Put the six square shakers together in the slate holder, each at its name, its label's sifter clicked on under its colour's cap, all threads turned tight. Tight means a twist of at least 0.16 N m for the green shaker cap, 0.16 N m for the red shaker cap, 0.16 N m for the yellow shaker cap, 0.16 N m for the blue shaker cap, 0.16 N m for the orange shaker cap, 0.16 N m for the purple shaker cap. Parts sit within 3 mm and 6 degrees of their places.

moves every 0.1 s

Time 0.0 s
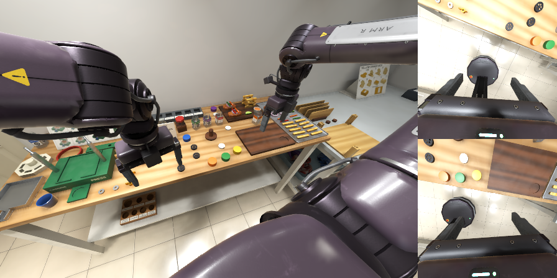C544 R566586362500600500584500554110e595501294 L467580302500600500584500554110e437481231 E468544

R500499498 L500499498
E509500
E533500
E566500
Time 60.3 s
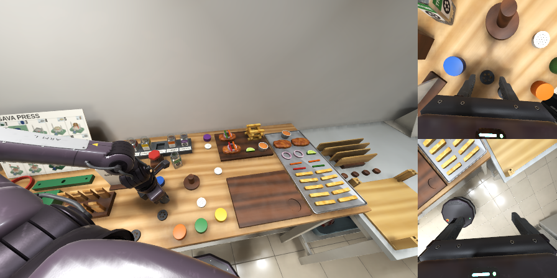C544 R646586259500600500594500466110e610501194 L452642313513598513569500428055e386529287 E520544

L500504499
L500512499
L499517499
L499515499
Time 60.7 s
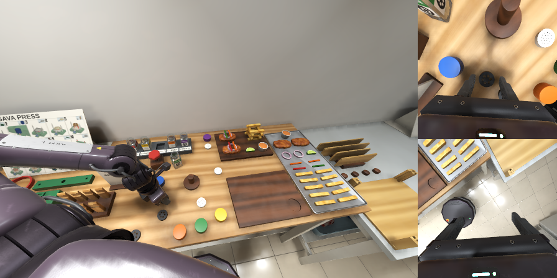C544 R646586259500600500594500466110e610501194 L453647313513598513569500428055e384536287 E520544

L498509499
L499503499
hold
hold
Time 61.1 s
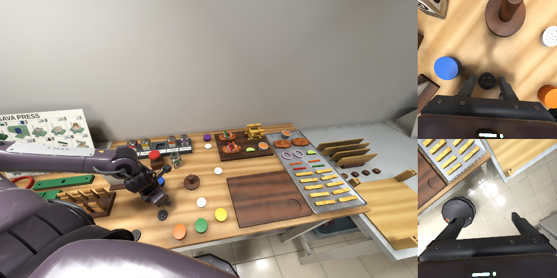C544 R646586259500600500594500466110e610501194 L453649313513598513569500428055e383540286 E520544

hold
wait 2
L497500500
hold
hold
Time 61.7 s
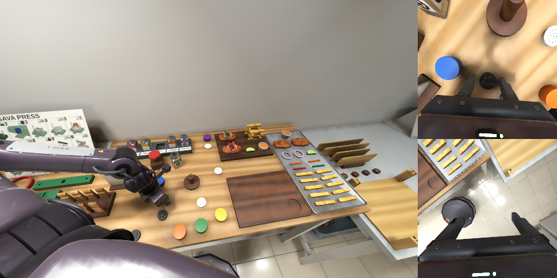C544 R647586259500600500594500466110e610501194 L452650313513598513569500428055e383539286 E520544

hold
L499499499500500500466
hold
hold
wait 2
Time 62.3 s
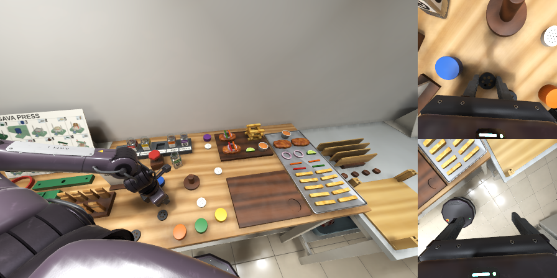C544 R647586259500600500594500466110e610501194 L452649313513598513569500428039e383539286 E520544

hold
L500492499500499500500
L500479501500497500500
L500465508500494500500e509464500
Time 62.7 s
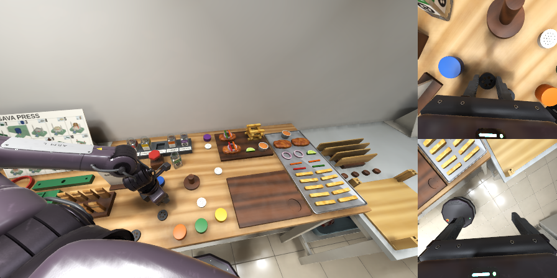C544 R647586259500600500594500466110e610501194 L453645314513598513571500429038e385534287 E520544

L502455517500489500500e509465497
L504453528500484500500e509477500
L506459540500482500500e512483510
L506469550499481500500e522481521
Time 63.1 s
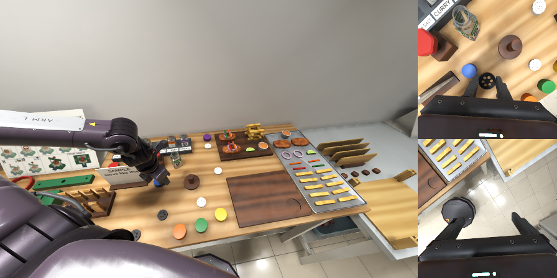C544 R647586259500600500594500466110e610501195 L454626326509598516584500446038e389522288 E520544

L508479556499480500500e531478529
L511486558500479500500e536480531
L512489558501479499500e538484530
L511490558501479500500
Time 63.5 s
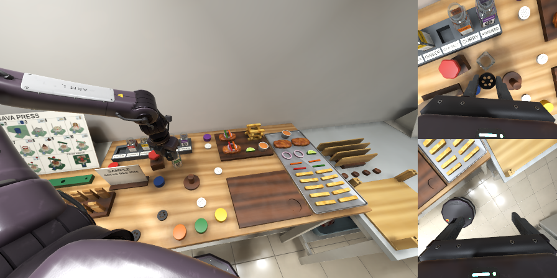C544 R646586259500600500594500466110e610501194 L458619351504599516597500476038e404513300 E520544

L510490559501480500500e537500530
L509493557501482500500e534510529
L508496556501483500500e533516528
L507500550501486500500e533517525
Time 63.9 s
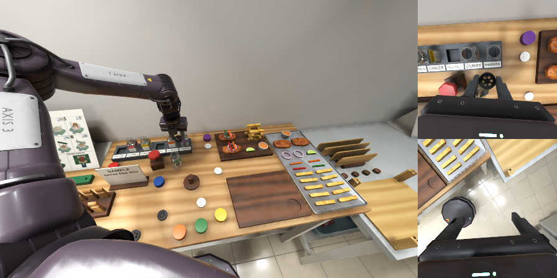C544 R646586259500600500594500466110e610501194 L463616377499599517600500504038e419516313 E520544

L506504540501489500500
L504507528501493500500
L501509515
L499508506
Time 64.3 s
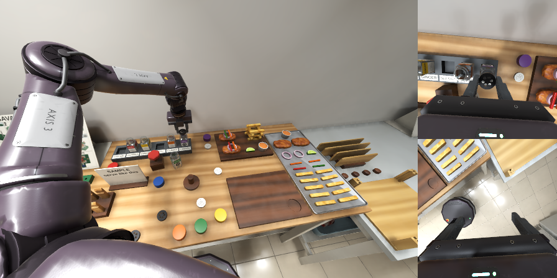C544 R646586258500600500594500466110e609501193 L465620390497599517599500515038e429521319 E520544

hold
hold
hold
hold
hold
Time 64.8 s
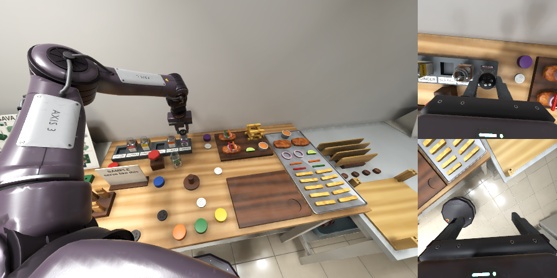C544 R646586259500600500594500466110e609501194 L465621391497598517599500515038e430522320 E520544

L499503499
L498506499
L498507500
L499507500501499499500
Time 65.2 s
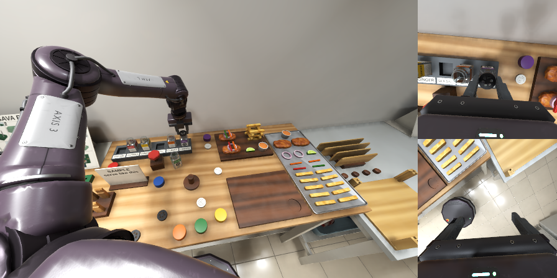C544 R646586259500600500594500466110e609501194 L465623391497598517599500515038e430523320 E520544

L499509499
L499510499500500500500
L498513499
L498516500
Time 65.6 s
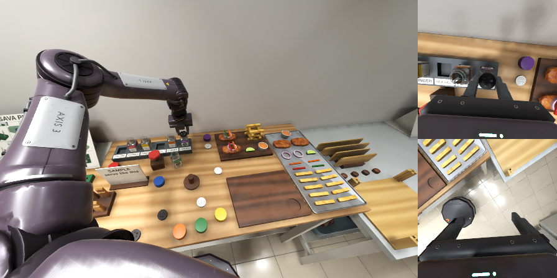C544 R646586259500600500594500466110e609501195 L465624392497598519599500516038e430524322 E520544

L498517500
L498515499
L498508499
L498501498
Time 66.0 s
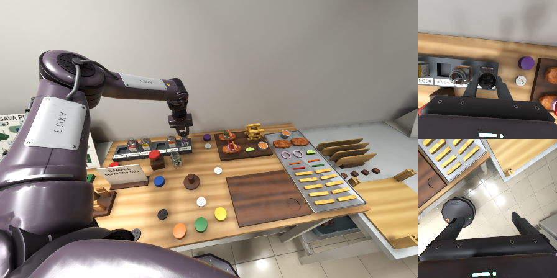C544 R646586260500600500594500466110e610501196 L465624392497598519599500516038e430525322 E520544

L498495498
L498490497
L499490497
L499494497
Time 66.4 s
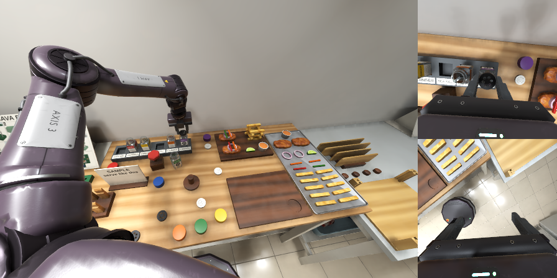C544 R646586258500600500594500466110e609501193 L465622391497598518599500516038e429522319 E520544

hold
hold
hold
L499504499
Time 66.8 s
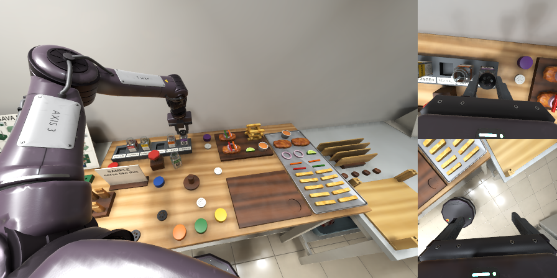C544 R646586259500600500594500466110e609501193 L465622391497598518599500516038e429522320 E520544

L499507499
L499507499
L499505499
hold
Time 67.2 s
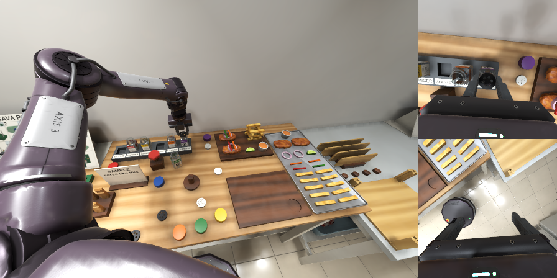C544 R646586259500600500594500466110e609501194 L465624391497598518599500516038e430524320 E520544

hold
hold
L499501499500500500516
hold
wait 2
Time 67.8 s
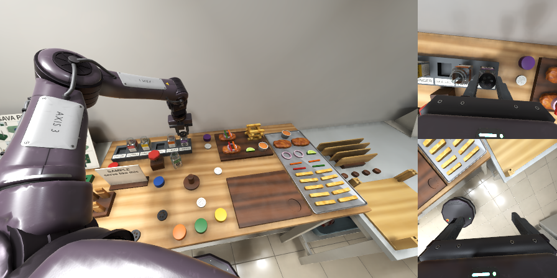C544 R646586259500600500594500466110e609501194 L465624391497598518599500516040e430524320 E520544

hold
hold
hold
Le505498501
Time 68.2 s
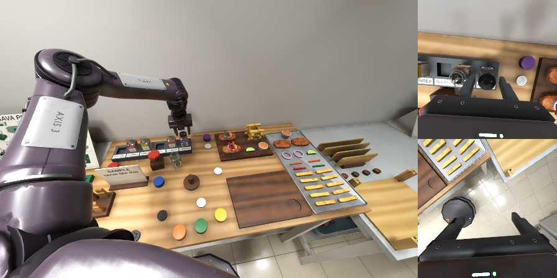C544 R646586259500600500594500466110e609501193 L465625391497598518599500516054e430524320 E520544

Le508495500
hold
L498489496500502500500
L496474492501505500500e488491493
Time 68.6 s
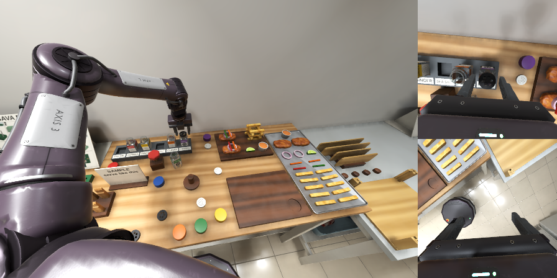C544 R646586258500600500594500466110e609501193 L465623390497598518599500515054e430521319 E520544

L488473476502517500500e466488483
L479482456503533500500
L474491443504542499500e439490459
L474498439504544498500
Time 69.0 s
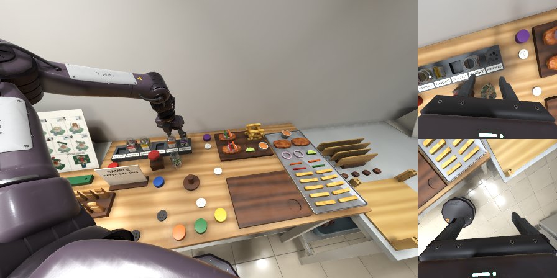C544 R646586258500600500594500466110e609501193 L458614374506597522596500472054e408516306 E520544

L480501448503538498500
L486502462502528498500
L488501471501522499500
L488500472501520499500
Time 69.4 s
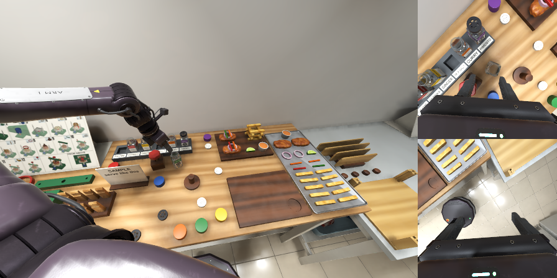C544 R647586259500600500594500466110e610501194 L451615356519596520573500431054e390524290 E520544

L487500473501518499500
L490500476501515499500
L493499480501513499500e491515485
L494499482500512500500e495496487
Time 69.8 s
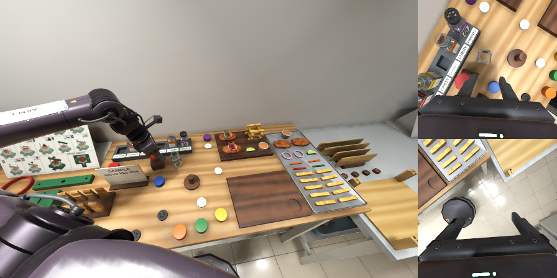C544 R647585259500600500594500466110e610501194 L448615346526595516554500416054e381536280 E520544

L493500483500511500500e498484487
L493500482500511499500
L493500482501511499500
L492499482501511499500
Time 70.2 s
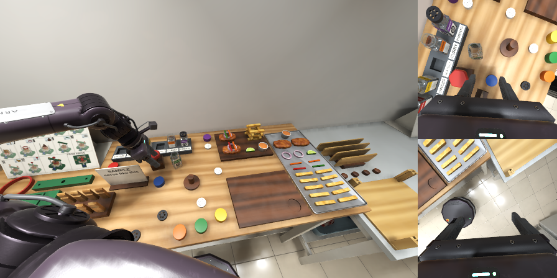C544 R646586259500600500594500466110e610501194 L445616339529595512539500408054e381527273 E520544

L500503474500511500500
L513510459499511502500
L520513459499506504500
L520509476499498504500
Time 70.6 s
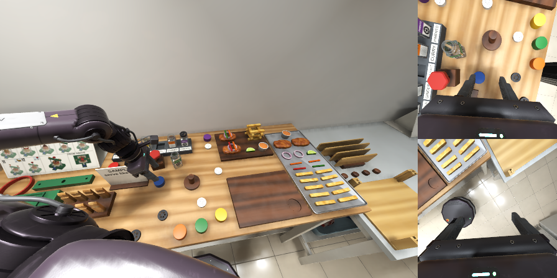C544 R647586259500600500594500466110e610501195 L449619324528596507525500403054e381523270 E520544

L518507489498493503500
L517507494498492503500
L517507494499492503500
L516507493499492503500
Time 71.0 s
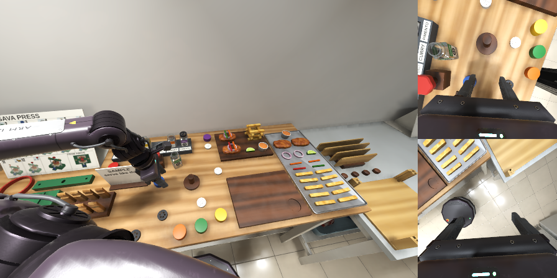C544 R647586259500600500594500466110e610501194 L458622321522597508536500407054e380536279 E520544

L515506493499492503500
L512504494499494502500e509554518
L509503496499496502500e509521516
L507502497500497502500e508503515
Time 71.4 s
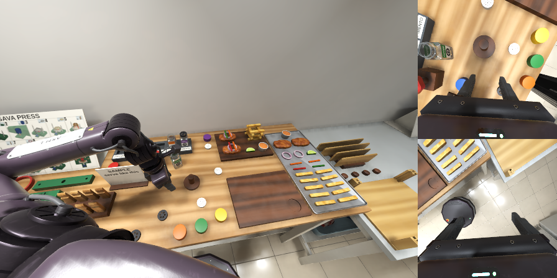C544 R647586259500600500594500466110e610501194 L463625319518598508544499410054e383556287 E520544

L506502497499496501500e508501513
L507502497499496501500e507500513
L506502497499497501500e508499513
L507502497499497501500e508501513
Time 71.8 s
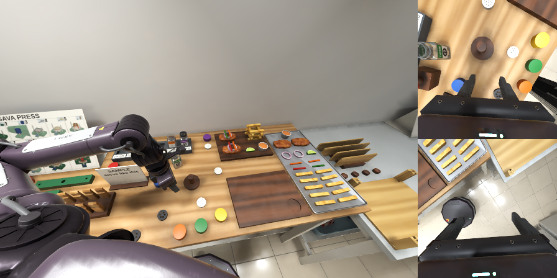C544 R646586259500600500594500466110e610501194 L466626318516598508549499413054e386556292 E520544

L507503496499496501500e509501513
L506502496500496501500e509499512
L506502497500497501500e509497512
L507502497499497501500e509497513
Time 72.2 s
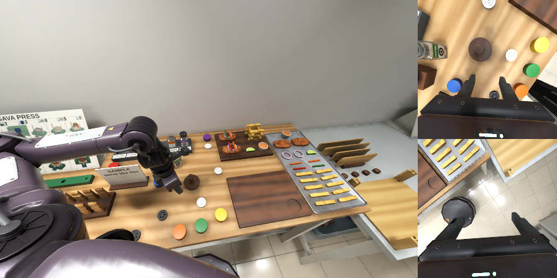C544 R646586259500600500594500466110e610501194 L470627317513599508554500416054e389555297 E520544

L507502497499497501500e510498513
L507502496499496501500e511498513
L506503496499496501500e511498512
L507503497499496502500e514499515
